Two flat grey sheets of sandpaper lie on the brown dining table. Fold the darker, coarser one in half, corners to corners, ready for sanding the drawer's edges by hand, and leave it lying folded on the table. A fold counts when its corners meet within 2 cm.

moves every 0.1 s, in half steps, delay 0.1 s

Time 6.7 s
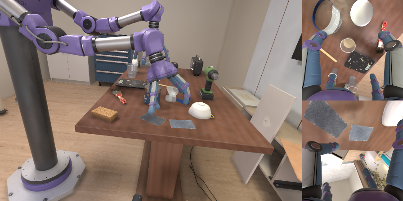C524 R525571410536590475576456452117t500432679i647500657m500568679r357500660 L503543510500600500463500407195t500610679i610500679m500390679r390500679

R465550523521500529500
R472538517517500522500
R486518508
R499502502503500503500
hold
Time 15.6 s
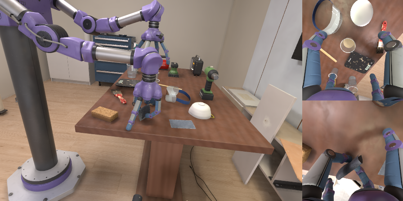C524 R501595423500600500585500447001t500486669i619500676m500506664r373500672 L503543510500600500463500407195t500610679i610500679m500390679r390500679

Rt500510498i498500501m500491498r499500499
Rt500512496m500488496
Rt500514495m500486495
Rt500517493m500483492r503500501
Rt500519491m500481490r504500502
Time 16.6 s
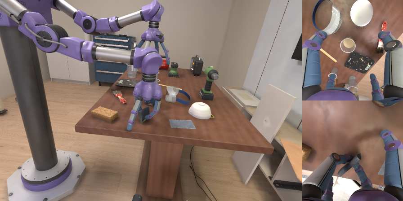C524 R501595423500600500585500447000t500489677i616500677m500506674r379500675 L503543510500600500463500407195t500610679i610500679m500390679r390500679

Rm500475482r503500501
Rt500521486r504500501
hold
Rt500519487i501500499m500478483r499500500
R500500500t500503495i511500494m500496494r488500495
R500498500t500480501i517500491m500522503r482500490
Rt500474502i523500486m500533505r476500484
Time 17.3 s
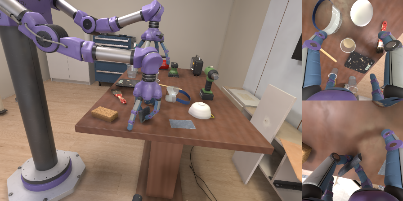C524 R501595423500600500585500447000t500488676i622500674m500507673r377500674 L503543510500600500463500407195t500610679i610500679m500390679r390500679

Rt500475502i519500487m500538506r480500486
R500498500t500481501i514500489m500527503r487500490
R500492500t500492500i507500494m500509501
R499486502t500498500m500500501r498500498
R499482502t500502500m500496500
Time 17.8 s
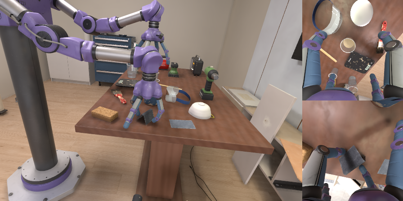C524 R501594423500600500585500447070t500456679i645500658m500545679r355500658 L503543510500600500463500407195t500610679i610500679m500390679r390500679

R498482501
R498486501
hold
hold
hold
R503496495t500505500m500495500
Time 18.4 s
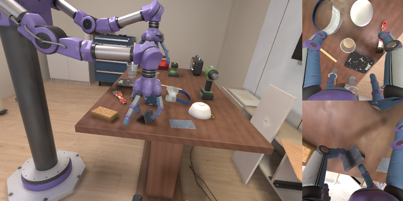C524 R501591423500600500585500447065t500458679i646500658m500542679r354500658 L503543510500600500463500407195t500610679i610500679m500390679r390500679

R504496493
R505496490t500505500m500495500
R505496490t500505500m500495500
Rt500505500m500495500
Rt500505500m500495500
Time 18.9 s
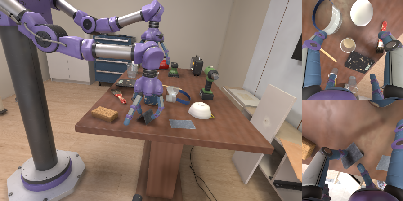C524 R502590421500600500585500447051t500465679i646500658m500536679r354500657 L503543510500600500463500407195t500610679i610500679m500390679r390500679

Rt500505500m500494500
Rt500505500m500494500
Rt500505500m500494500
Rt500505500m500494500
Rt500505500m500494500
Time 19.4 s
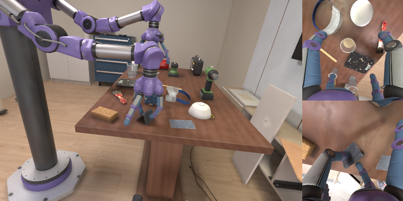C524 R502590421500600500585500447033t500474679i646500658m500527679r354500657 L503543510500600500463500407195t500610679i610500679m500390679r390500679

Rt500505500m500494500
Rt500505500m500494499
Rt500505500m500494499
Rt500505500m500494500
Rt500506500m500494500
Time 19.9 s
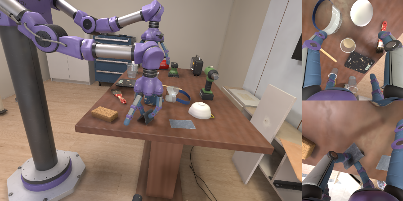C524 R502590421500600500585500447019t500481679i646500658m500519679r354500657 L503543510500600500463500407195t500610679i610500679m500390679r390500679

Rt500506499m500494499
Rt500507499m500493499
R500498500t500508499m500492499
R500496500t500505497i499500500m500493496r501500501
R500496500t500510495i496500504m500486493r505500505
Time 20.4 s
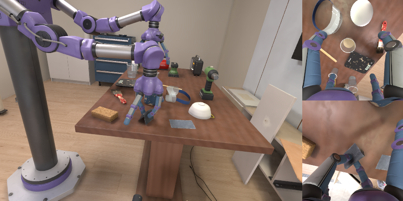C524 R502589421500600500585500447011t500485681i646500658m500516681r354500658 L503543510500600500463500407195t500610679i610500679m500390679r390500679

R498496501t500513493i492500506m500481490r508500506
R500494500i492500506r508500506
R500496500i492500506m500487493r508500506
Ri492500506r508500506
Ri492500505r508500505
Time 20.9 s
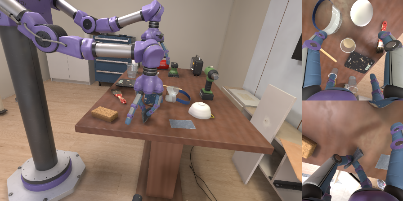C524 R502588421500600500585500447000t500491678i636500665m500509678r364500665 L503543510500600500463500407195t500610679i610500679m500390679r390500679

Ri492500505r508500505
Ri492500505r508500505
Ri492500505r508500505
R503498495496500493500t500507496i491500505m500490494r509500505
R505494488488500481500t500506497i492500504m500491495
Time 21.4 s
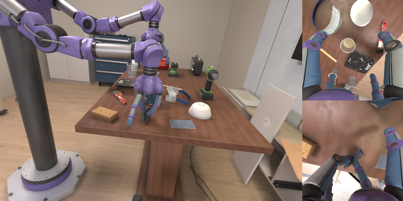C524 R502588420502600499585498447000t500491678i622500674m500509678r378500674 L503543510500600500463500407195t500610679i610500679m500390679r390500679

R503494482483500472500t500505497m500492495r505500502
R500498481479500467500m500493496
R503506482479500467500i501500500r501500500
R502512485479500467500t500504498i502500499m500494497r497500499
R495512489484500474500i504500498r496500498
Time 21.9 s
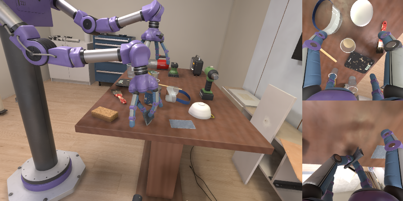C524 R504588416526595484581469450000t500490678i618500676m500509678r383500676 L503543510500600500463500407195t500610679i610500679m500390679r390500679

R480514504i504500498r495500498
R475514514i504500498m500494497r496500498
R476514516t500504498i503500498
R481512512i503500498r498500498
R485514511r498500499
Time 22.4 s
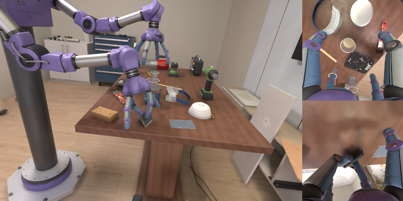C524 R499591417534591479578460451000t500490679i623500674m500510678r377500674 L503543510500600500463500407195t500610679i610500679m500390679r390500679

R490512507i502500499r498500499
Rr498500499
R498502501
hold
Ri501500500
Rt500504498i501500499m500495497r499500500
Rt500498499i505500497m500501498r494500497
R498500501t500487500i514500491m500513500r486500491
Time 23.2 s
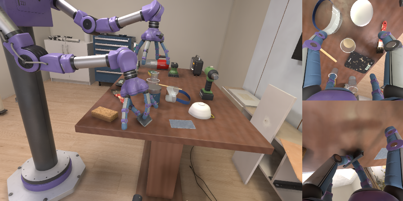C524 R497592418534591479578460451001t500489679i626500672m500510679r373500672 L503543510500600500463500407195t500610679i610500679m500390679r390500679

R496498501501500504500t500481500i516500489m500521500r485500489
R497496503505500509500t500482500i514500489m500522502r489500491
R497492503512500517500i506500494m500515501r492500493
R495488504516500524500t500496500i505500496m500506501
R495480504517500528500i505500496m500501500
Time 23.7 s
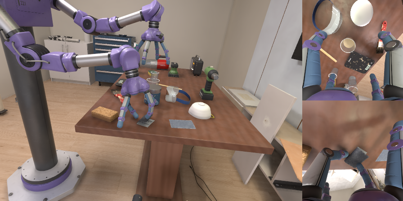C524 R496592419526595484581469450046t500468679i641500662m500533679r356500659 L503543510500600500463500407195t500610679i610500679m500390679r390500679

R495476504518500530500i503500497
R505468496518500532500i503500497
R514464492518500530500i502500498
R512472492512500519500
R503488497
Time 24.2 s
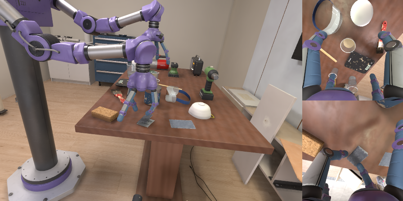C524 R496585419501600499585498447046t500467679i645500658m500533679r355500658 L503543510500600500463500407195t500610679i610500679m500390679r390500679

hold
hold
Rt500501500i499500500
Rt500510500i486501512m500499502r514500511
Rt500529497i450502529m500498506r550502529
Rt500546489i416504532m499505510r585503532
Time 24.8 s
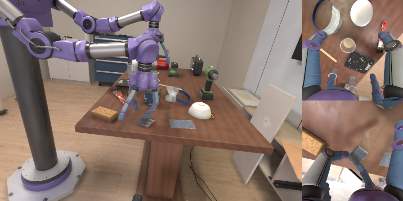C524 R496584419500600500585500447040t500473679i639500663m500533680r361500664 L503543510500600500463500407195t500610679i610500679m500390679r390500679

Rt500550481i410504522m499500507r593503521
Ri441503506m499497504r565502507
Ri476502499m500495501
Rt500506495i491501499r516500498
Rm500498500r510500498
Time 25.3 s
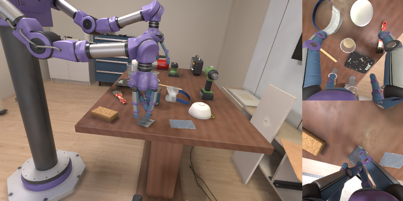C524 R496584419500600500585500447000t500527662i537505691m499535690r460503691 L503543510500600500463500407195t500610679i610500679m500390679r390500679

R498500501t500503497
R487502506499490496500t500503497m500497500
R479506513496482493500m500496499
R488518508496486493500
R506528498m500497499
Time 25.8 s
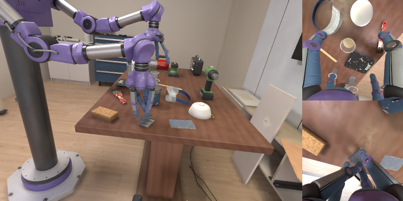C524 R493585421503600498589496454000t500526662i537505691m499535690r467503690 L503543510500600500463500407195t500610679i610500679m500390679r390500679

R510532493m500497499
R509526495
R505522496
R504520499m500498500
R500518500i500499500
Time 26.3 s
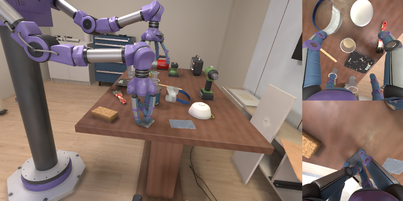C524 R496591420504600498589495455000t500527661i537506691m499535690r467503690 L503543510500600500463500407195t500610679i610500679m500390679r390500679

R498518501i499499499
Ri498498499m500496499r501499500
Ri494497498
Ri492497497
hold
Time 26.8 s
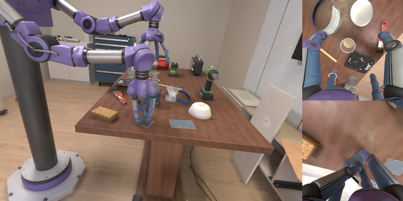C524 R496593420505600498589495455000t500527661i536506690m499535690r467504690 L503543510500600500463500407195t500610679i610500679m500390679r390500679

Ri491498498
Ri491498498
R496494499i490498498r503498499
R496464499i490498498
R498438499r505498499
R500424500i499501500r501500500
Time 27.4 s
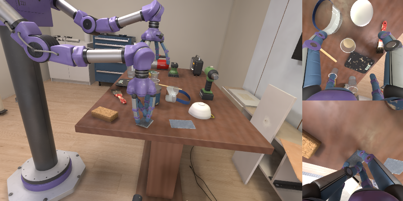C524 R495590420504600498589495455000t500527661i529504688m499535690r468503690 L503543510500600500463500407195t500610679i610500679m500390679r390500679

R500422500i504501501r499501500
R502422499i506501502
R502422499
R500422500i502501501
R500436500
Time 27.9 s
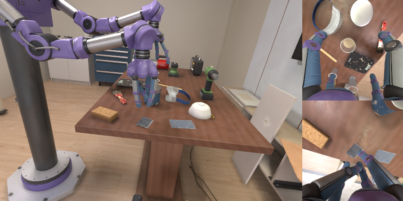C524 R495570420505600498589495455000t500527661i532505690m499535690r469503689 L503543510500600500463500407195t500610679i610500679m500390679r390500679

R502466499
hold
Rt500502498m500498500
hold
Rm500497499
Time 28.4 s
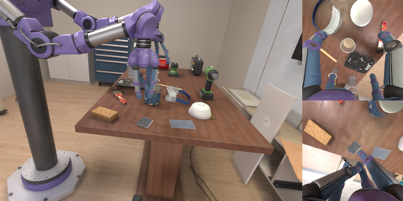C524 R495562420504600498589495455000t500527661i532505690m499536691r468503689 L503543510500600500463500407195t500610679i610500679m500390679r390500679

Rt500501499
hold
Rm500498500
Rt500501499
hold
Rt500501499m500497499
Rt500501499
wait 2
Rm500498500
Rt500502499
hold
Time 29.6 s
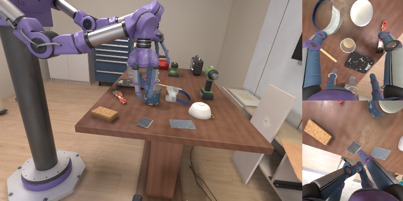C524 R496562420504600498589495455000t500526662i532505690m499534690r468503689 L503543510500600500463500407195t500610679i610500679m500390679r390500679

hold
Rt500504496
Rt500503497
Rt500504497
Rt500503498
Rt500503497
Rt500500499m500497499
Rt500501498
hold
Rt500501499
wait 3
Rt500502499m500498500
hold
hold
Rt500504497
done
